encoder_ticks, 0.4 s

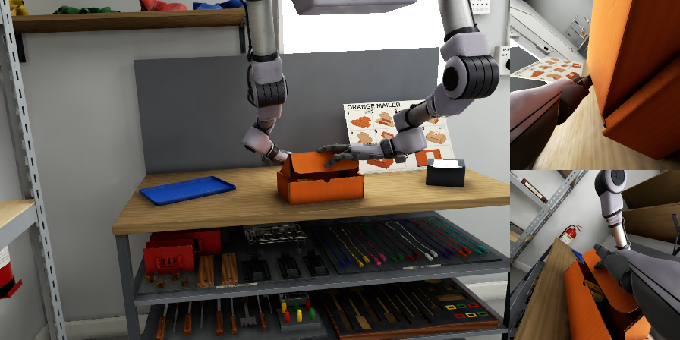R joints -31 2 103 80 -62 -106, 217 -60 889, 27 50 -82, 29 78 56, 12, tips 56 104 74, 26 108 123, 5 153 101, -20 145 97, -44 122 86. L joints 14 -7 55 48 -64 -110, 443 45 815, 20 -21 -96, -3 97 -22, 28, tips 54 -105 74, 30 -143 97, 5 -153 101, -20 -145 97, -44 -122 85. Torso joints 667. Base. Camera -982 366 1214, 97 -12 -23, -13 -99 -4
1691,2065,3214,2957,1348,842,12,56,104,74,26,108,123,5,153,101,-20,145,97,-44,122,86,2212,1964,2670,2596,1323,794,28,54,-105,74,30,-143,97,5,-153,101,-20,-145,97,-44,-122,85,667,0,0,2048

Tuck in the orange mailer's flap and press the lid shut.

1736,2065,3134,2974,1355,805,12,55,104,74,26,110,123,5,152,103,-20,145,97,-45,122,85,2213,1965,2670,2597,1323,793,28,56,-104,74,30,-143,97,5,-153,101,-20,-144,97,-44,-122,86,666,0,0,2048
